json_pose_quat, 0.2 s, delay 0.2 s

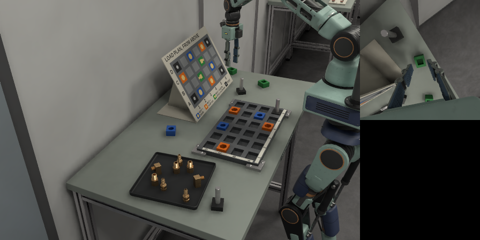R 642 -152 72, -2 0 -100, -6 -100 0, 48. Base. Camera -430 1372 871, 59 -62 -53, -74 -67 -4
{"arm": {"position": [0.642, -0.152, 0.072], "rotation": [0.001, -1.000, 0.028, 0.011], "gripper": 0.048}, "base": [0.000, 0.000, 0.000]}

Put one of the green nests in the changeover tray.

{"arm": {"position": [0.643, -0.151, 0.058], "rotation": [-0.001, -1.000, 0.027, 0.004]}}
